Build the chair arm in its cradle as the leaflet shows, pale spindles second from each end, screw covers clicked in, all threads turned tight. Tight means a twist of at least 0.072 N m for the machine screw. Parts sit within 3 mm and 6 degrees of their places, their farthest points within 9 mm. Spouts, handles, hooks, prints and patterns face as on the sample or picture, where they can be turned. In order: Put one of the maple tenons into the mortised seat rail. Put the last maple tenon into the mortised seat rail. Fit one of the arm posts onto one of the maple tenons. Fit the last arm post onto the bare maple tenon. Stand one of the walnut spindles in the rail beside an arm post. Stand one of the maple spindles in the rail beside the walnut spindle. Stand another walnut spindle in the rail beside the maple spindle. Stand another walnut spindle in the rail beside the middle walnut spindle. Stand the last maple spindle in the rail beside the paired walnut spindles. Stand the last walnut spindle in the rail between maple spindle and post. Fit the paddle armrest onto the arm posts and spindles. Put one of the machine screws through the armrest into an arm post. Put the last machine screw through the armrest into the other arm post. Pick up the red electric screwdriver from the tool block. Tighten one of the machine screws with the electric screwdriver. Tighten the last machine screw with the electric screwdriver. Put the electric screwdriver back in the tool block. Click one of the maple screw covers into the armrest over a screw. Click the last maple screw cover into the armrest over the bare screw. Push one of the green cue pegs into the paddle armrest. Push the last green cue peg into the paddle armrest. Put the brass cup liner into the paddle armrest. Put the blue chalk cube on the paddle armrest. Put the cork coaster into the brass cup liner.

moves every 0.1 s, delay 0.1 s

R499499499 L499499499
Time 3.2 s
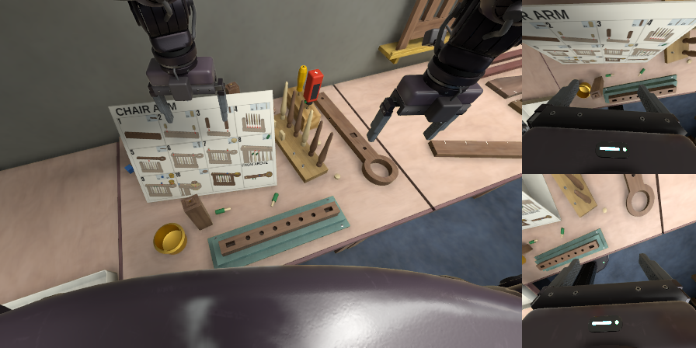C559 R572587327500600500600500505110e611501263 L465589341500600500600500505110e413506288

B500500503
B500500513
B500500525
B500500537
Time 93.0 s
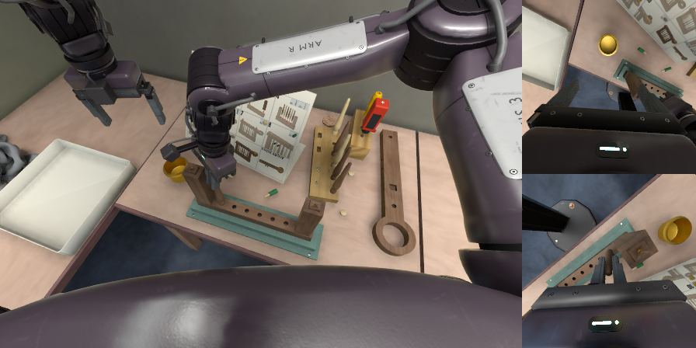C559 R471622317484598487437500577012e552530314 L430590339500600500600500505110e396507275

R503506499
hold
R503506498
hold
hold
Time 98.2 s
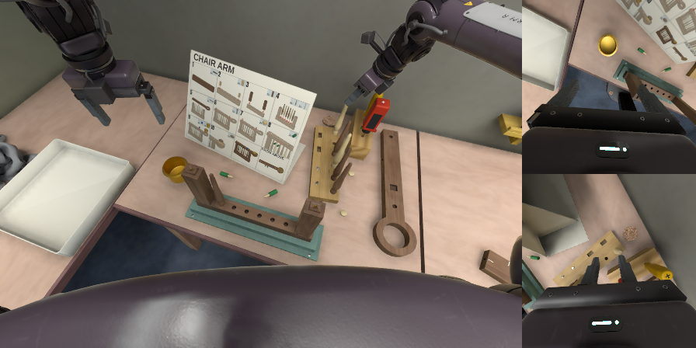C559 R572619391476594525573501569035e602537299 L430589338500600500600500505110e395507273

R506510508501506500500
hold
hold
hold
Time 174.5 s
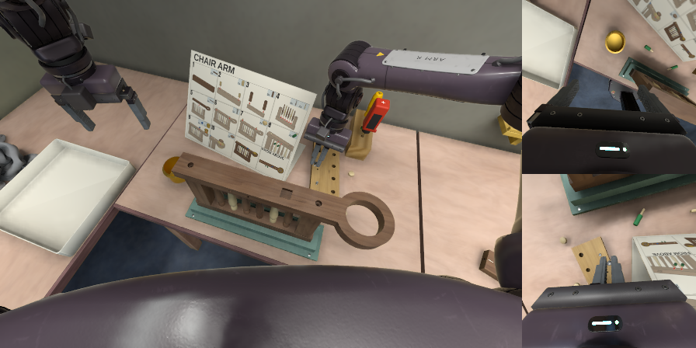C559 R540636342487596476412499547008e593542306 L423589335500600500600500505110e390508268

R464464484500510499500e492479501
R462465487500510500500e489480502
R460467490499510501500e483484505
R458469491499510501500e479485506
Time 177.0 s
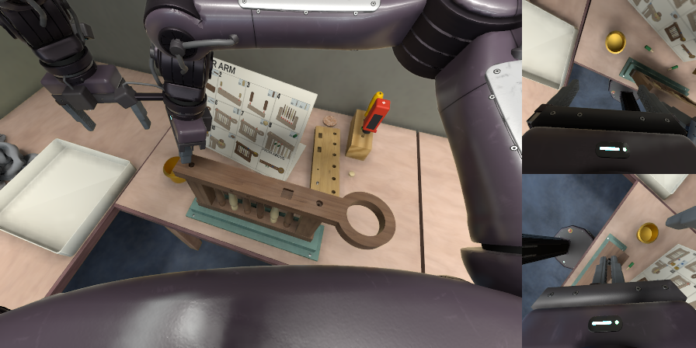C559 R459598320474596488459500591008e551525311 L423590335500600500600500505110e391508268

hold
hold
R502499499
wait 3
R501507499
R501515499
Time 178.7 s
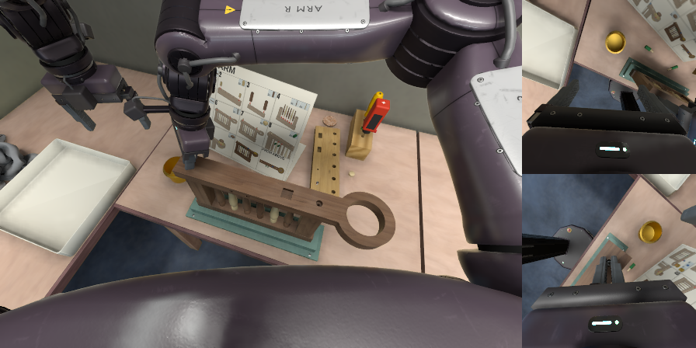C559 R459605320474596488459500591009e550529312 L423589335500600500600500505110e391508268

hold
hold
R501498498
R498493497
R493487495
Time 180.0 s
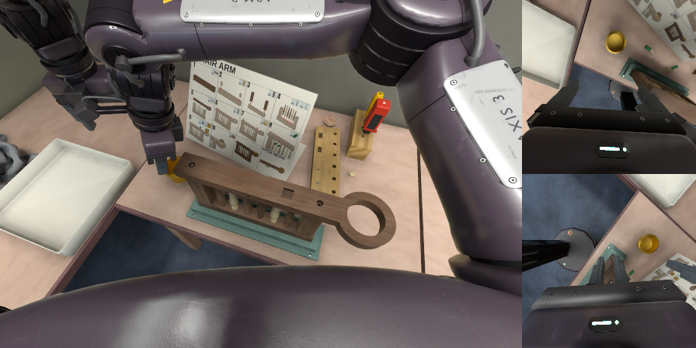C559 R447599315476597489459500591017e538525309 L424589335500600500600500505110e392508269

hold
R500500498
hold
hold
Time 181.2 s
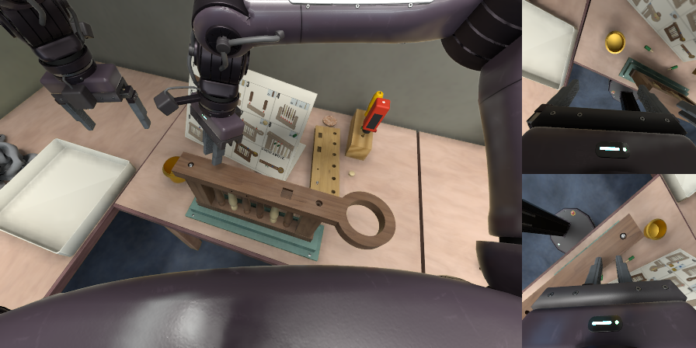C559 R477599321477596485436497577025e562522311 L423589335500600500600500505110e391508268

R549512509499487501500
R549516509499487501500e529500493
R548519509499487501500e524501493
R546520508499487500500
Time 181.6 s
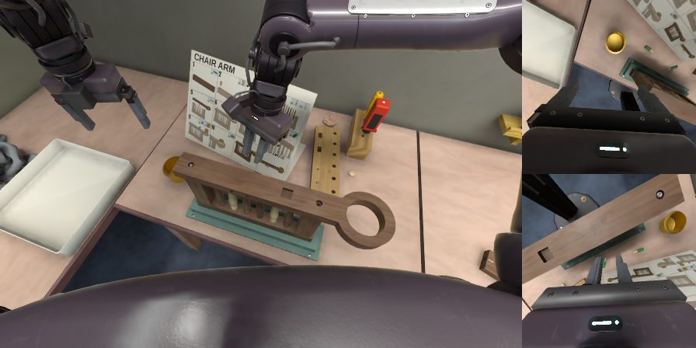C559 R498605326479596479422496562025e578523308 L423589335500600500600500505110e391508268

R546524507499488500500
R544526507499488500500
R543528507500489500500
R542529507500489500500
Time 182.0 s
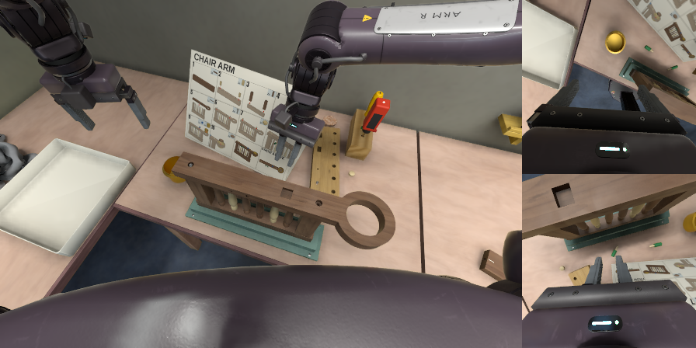C559 R518616330483595474412497547025e587526306 L423589335500600500600500505110e391508268

R541531507499489499500
R538533508500489499500e499508503
R535536509500489499500e495509505
R532538511501489499500e492518508
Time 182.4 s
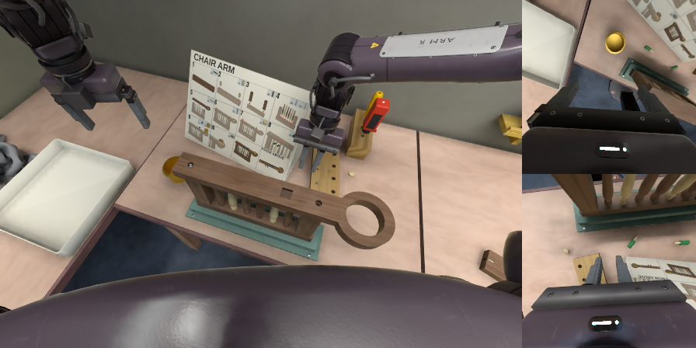C559 R535631334488595471405498531025e590530305 L423589335500600500600500505110e391508268

R528540512501488499500e493526509
R525541511502489499500e492531508
R519534509502491498500e490527507
R512524506501493499500e490517507
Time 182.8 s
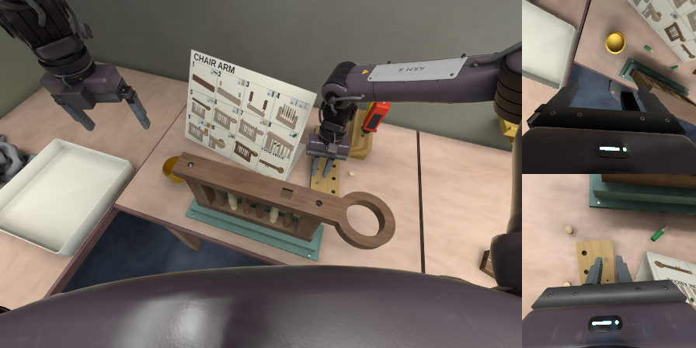C559 R547649339495595470401499515025e588540308 L423589335500600500600500505110e391508268

R505512503
hold
hold
hold
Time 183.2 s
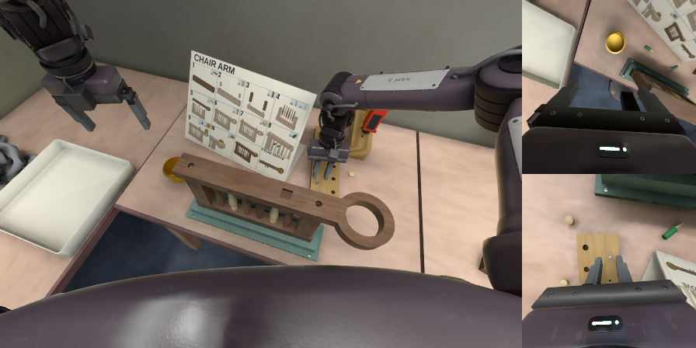C559 R549654341497595470401500510025e586545309 L423590335500600500600500505110e391509268

R501499499
hold
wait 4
R499499499
hold
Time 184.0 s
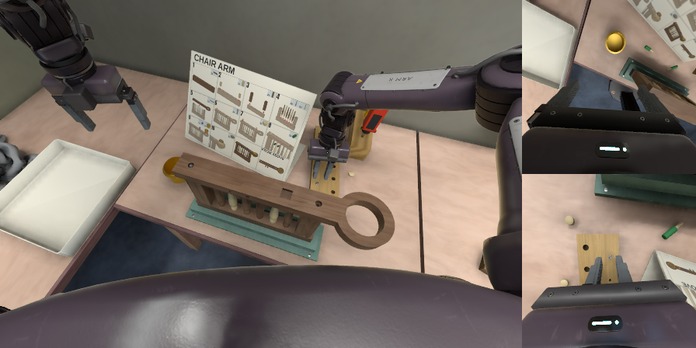C559 R549654341497595471401500510025e586545309 L423590335500600500600500505110e391509268

hold
hold
R500508496
R499516494e498517502
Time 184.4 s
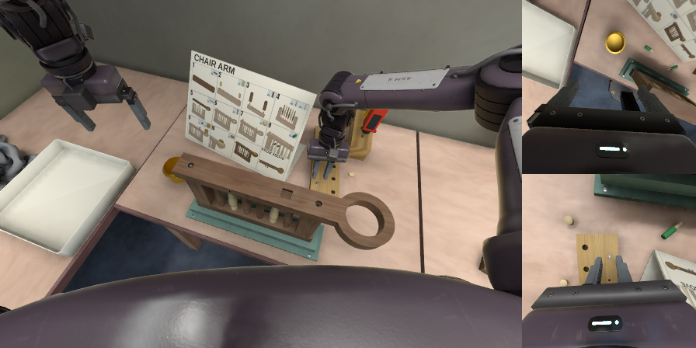C559 R548654341497596471401500510025e586545309 L423590335500600500600500505110e391509268

R500518494e498518501
R500515494501500500500e499513500
R500508496
hold
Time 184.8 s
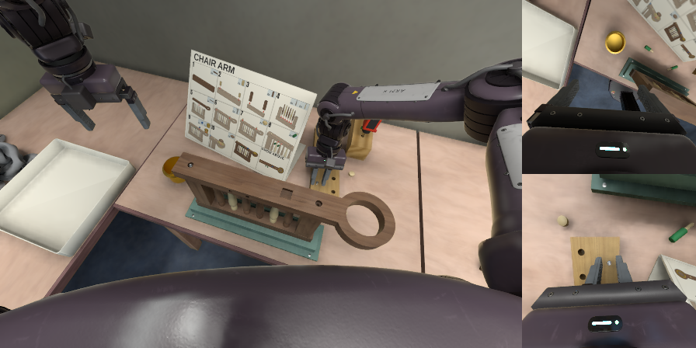C559 R548661339497596471401500510025e586550309 L423589335500600500600500505110e391508268

hold
hold
R500499499500500500492
hold
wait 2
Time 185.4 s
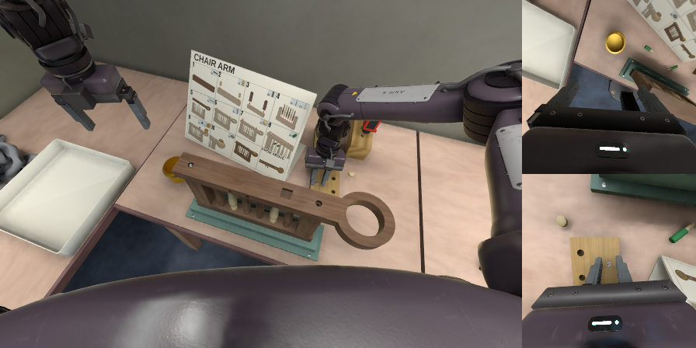C559 R548661339497596471401500510022e586551309 L423589335500600500600500505110e391508268

R501499498500500500493
hold
R501500499500500500497
hold
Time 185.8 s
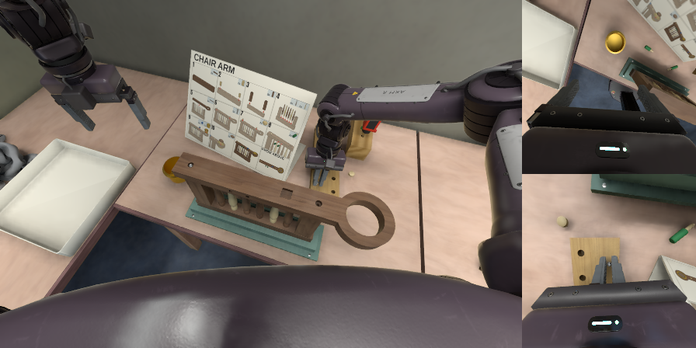C559 R548661338497596471401500510009e587551309 L423589335500600500600500505110e391508268

R500498499
R500487499
R500474498500499500497
R498463491500498500500
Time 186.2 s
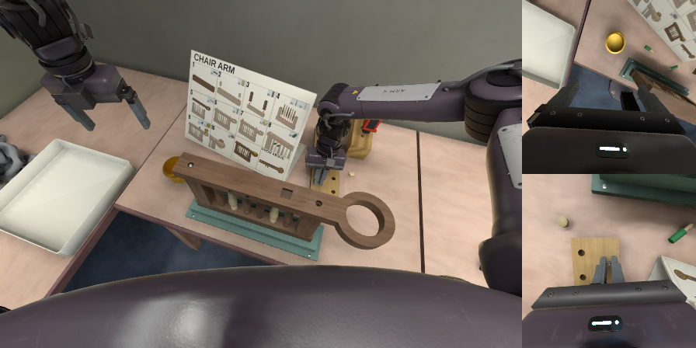C559 R548659339497596471401500510008e587549309 L423589335500600500600500505110e391508268

R495456484500496500500
R493454480500494500500
R492454478500493500500e506473493
R491455477500493500500e501468493
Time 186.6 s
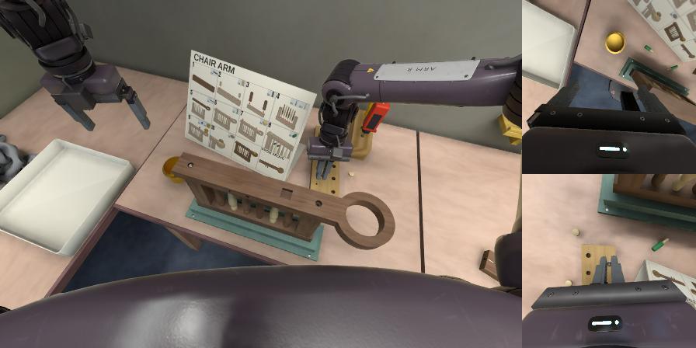C559 R546641333499596471400500504008e593539306 L423589335500600500600500505110e391508268

R491457475499493500500e499467492
R491458473499492500500e498466490
R490458472499491500500e495464489
R490459471500491500500e494465487
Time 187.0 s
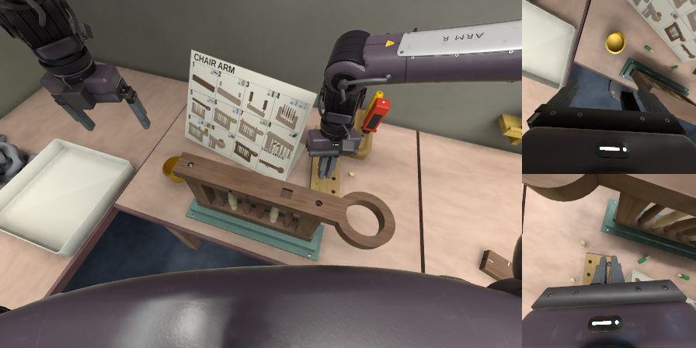C559 R542622323502596471400500493008e595524301 L423589335500600500600500505110e391508268

R490460470500491500500e494466485
R490460470499490500500e493468484
R489461471499490500500e490468482
R488468468499488500500e489471483
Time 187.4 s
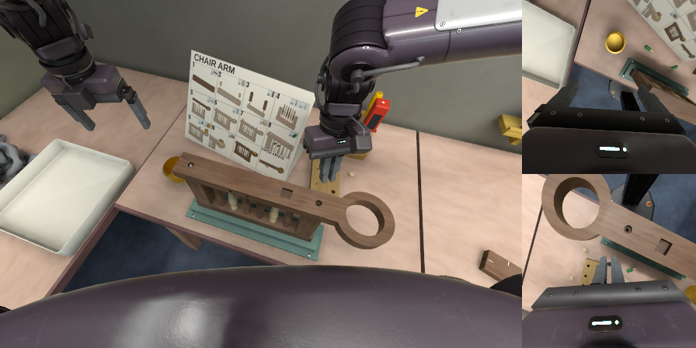C559 R537604310506596472402500478008e593509293 L423589335500600500600500505110e391508268

R488479466499486500500e491481489
R491497474500489500500e493494499
R495510484500494500500
R498510493
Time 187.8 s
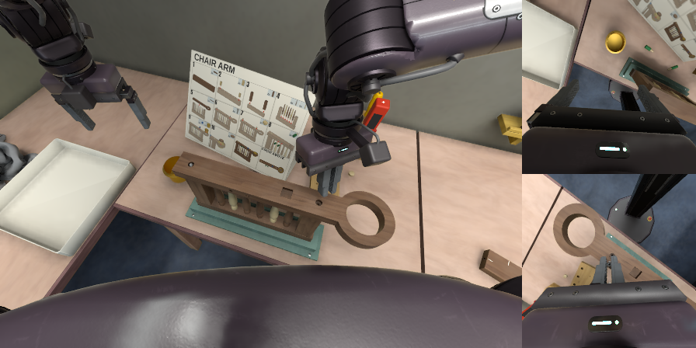C559 R533595298512596474408501461008e591500289 L423589335500600500600500505110e391508269

hold
R501500499500500501500
hold
hold
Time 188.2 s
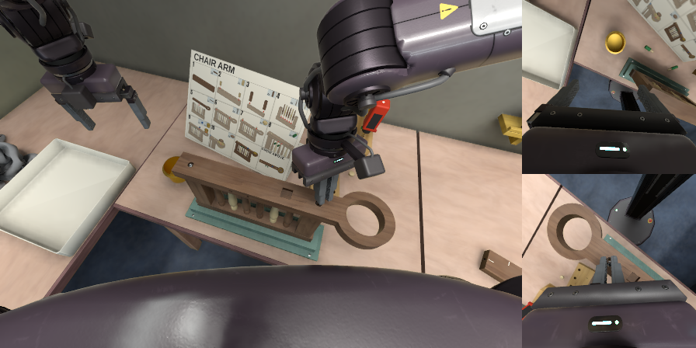C559 R532598296512596474409500459008e590501289 L423589335500600500600500505110e391508268

hold
hold
hold
hold
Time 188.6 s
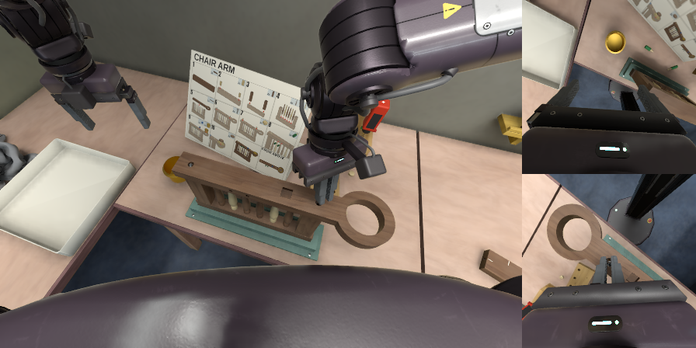C559 R532598296512596474409500459008e590501290 L423589335500600500600500505110e391508269

hold
R501500499
hold
R501500499
hold
R501500499
R501501499
R502508498
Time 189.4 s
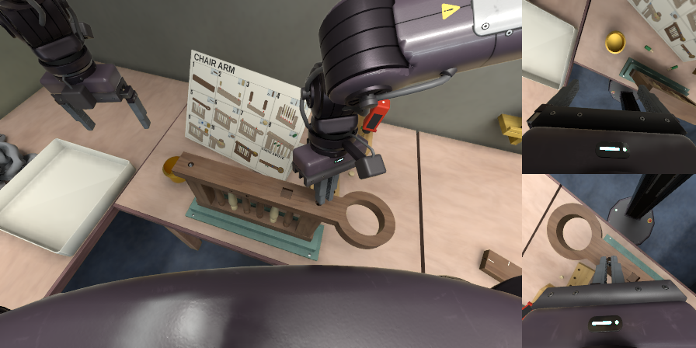C559 R532598296512596474409500459008e590501289 L423589335500600500600500505110e391508269

R502515497
R502515497
R502511498
R501506499
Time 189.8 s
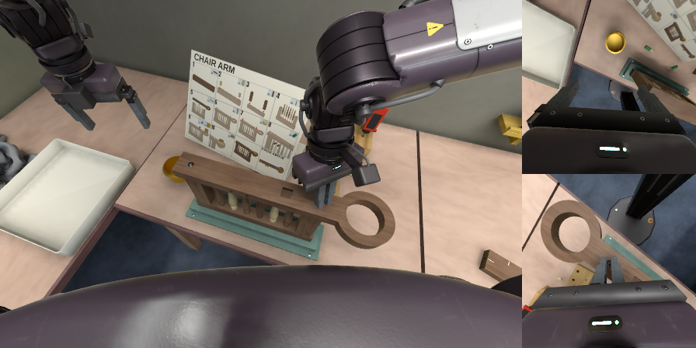C559 R532603296512596474409500459008e590504292 L423589335500600500600500505110e391508269

hold
hold
R501499498500500500509
hold
hold
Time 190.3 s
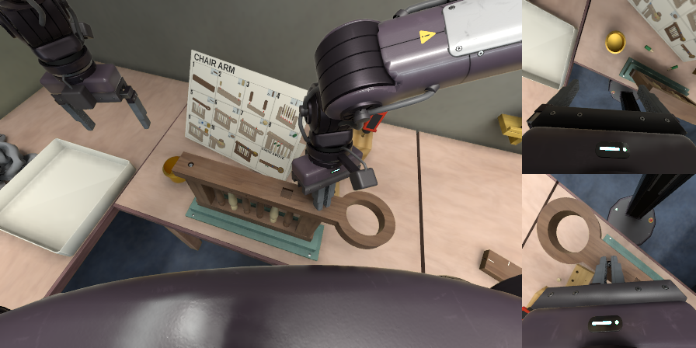C559 R532604295512596474409500459008e590504293 L423589335500600500600500505110e391508269

hold
R501499499
R502493496
R504487492
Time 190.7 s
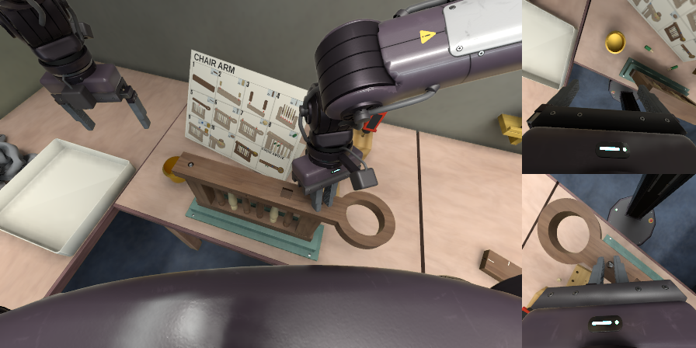C559 R532604295512596473409500459017e590504293 L423589335500600500600500505110e391508269

R509488482
R512492473e515497487
R511495474
R509497482
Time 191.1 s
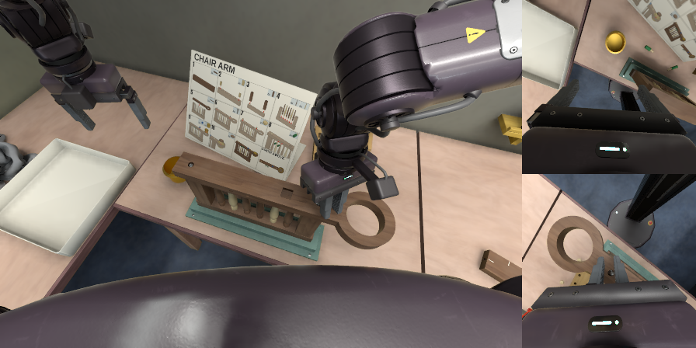C559 R536600288512596474409500459017e595503287 L423589335500600500600500505110e391508268

R505499491
hold
hold
hold
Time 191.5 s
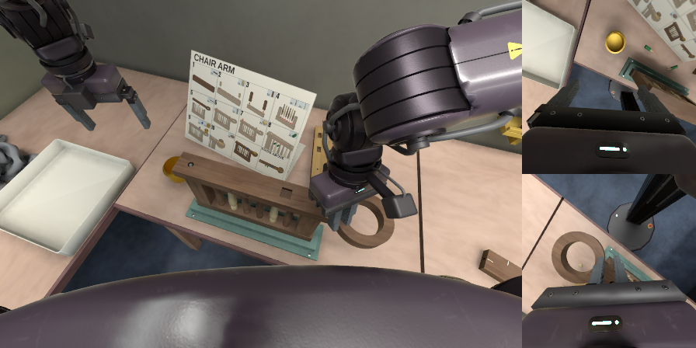C559 R538600284512596474409500459017e598503285 L423589335500600500600500505110e391508269

hold
hold
hold
R496501508500500500493
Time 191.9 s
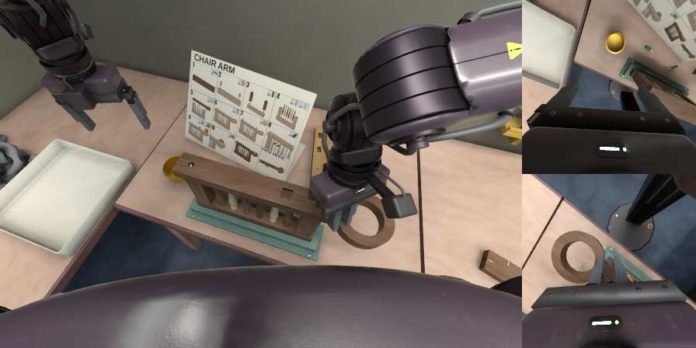C559 R538599284512596473409500459017e598503285 L423589335500600500600500505110e391508269

R490504518
R487505524
R488506523
R493508514500500500497
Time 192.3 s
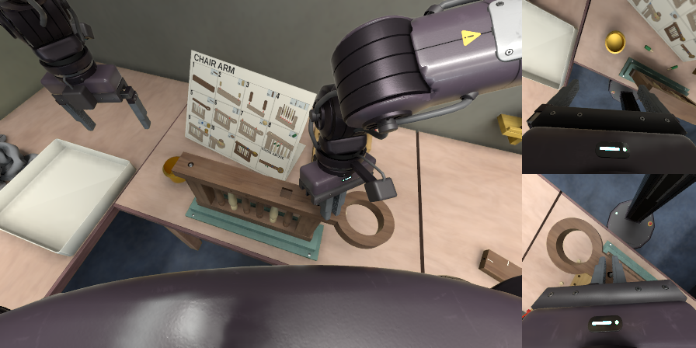C559 R534601291512596473409500459009e592503290 L423589335500600500600500505110e391508269

R498508504
R501506499501500500497
R502504498
R503502499
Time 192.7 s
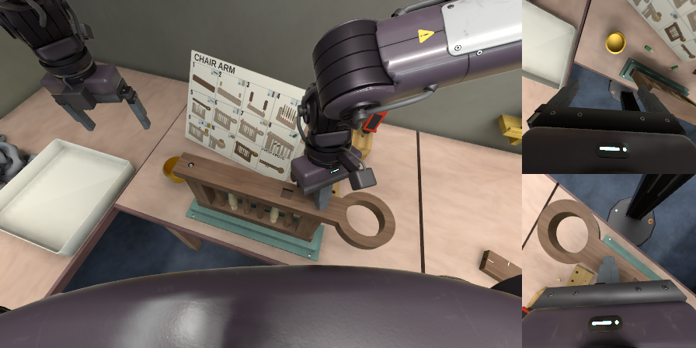C559 R532604295512596473409500459000e589505293 L423589335500600500600500505110e391508268

R503501499
R504501499
R504500498
R504497498e501497496
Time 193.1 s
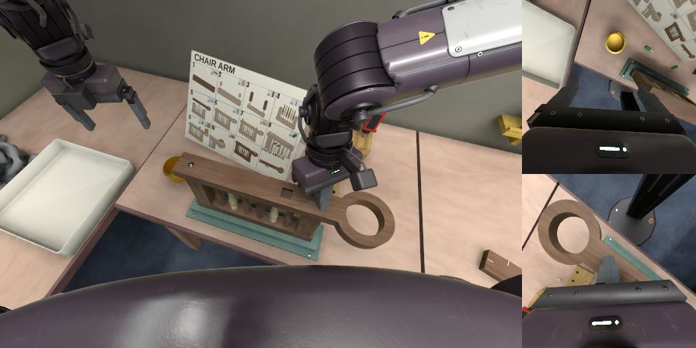C559 R533604295512596473409500459000e590505293 L423589335500600500600500505110e391508269

R504493496e502495494
R506490487e508496491
R509490478e514497489
R510492474e515499489
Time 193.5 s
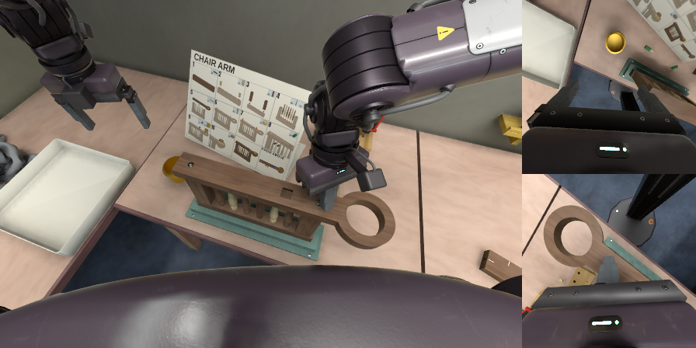C559 R534602292512596473409500459000e592503290 L423589335500600500600500505110e391508268

R509494476e513500490
R506497486
hold
hold
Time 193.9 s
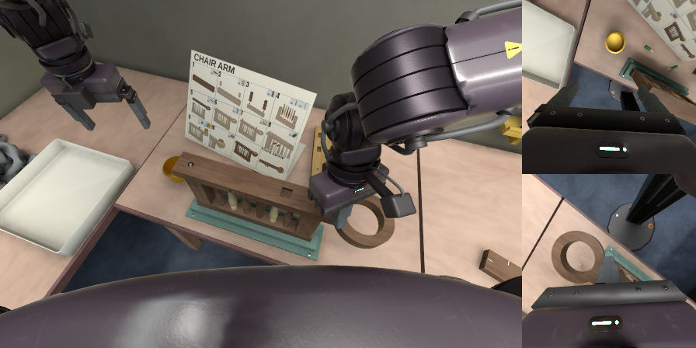C559 R538599284512596474409500459000e597503286 L423589335500600500600500505110e391508269

R500500499
hold
R501499498
hold
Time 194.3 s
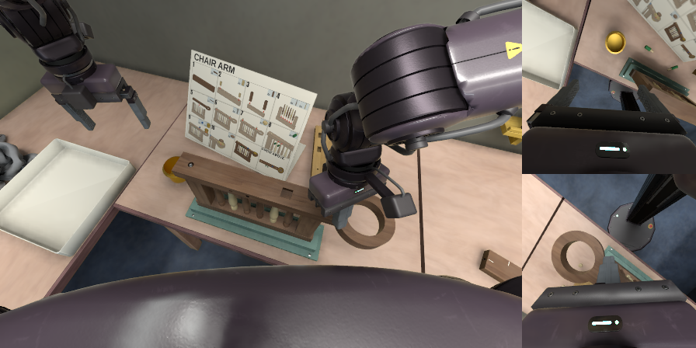C559 R538599284513596473409501459000e598503285 L423589335500600500600500505110e391508269

hold
R495502509
R490504518
R488505523
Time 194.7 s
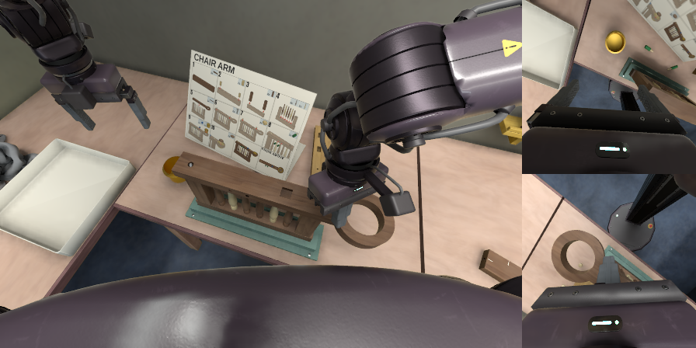C559 R537600286512596473409500459000e596503287 L423589335500600500600500505110e391508269

R488506523
R493507514
R498508504
R501506500
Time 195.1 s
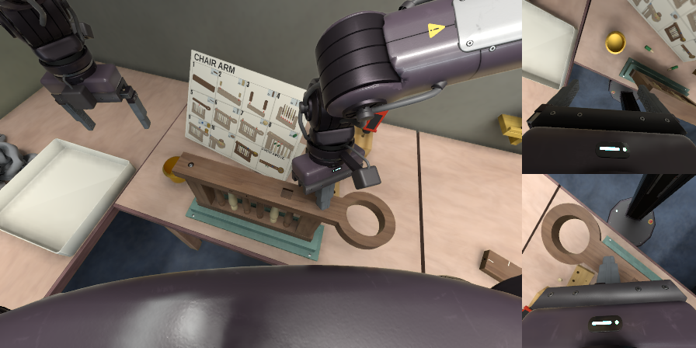C559 R532602294513595473409501459000e590503292 L423589335500600500600500505110e391508268

R502504499
R503502498
R503500498
R503499499
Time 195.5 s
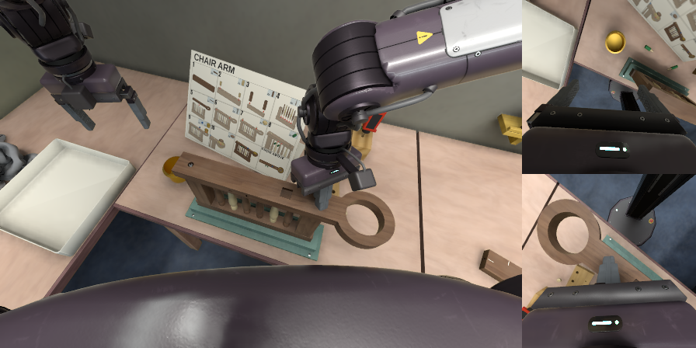C559 R532605295512596473409500459000e589505293 L423589335500600500600500505110e391508269

R503499498
R503496498
R503492497
R506490488e507494491
